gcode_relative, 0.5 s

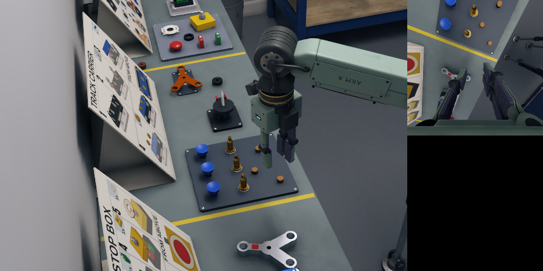R 677 149 160, -1 0 -100, -94 -33 1, 34. Camera 929 915 923, -11 -75 -66, -97 21 -8

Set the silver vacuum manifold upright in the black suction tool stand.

G91 G1 X61.2 Y74.9 Z-67.3 A0.1 B0.4 C34.1 S33.7
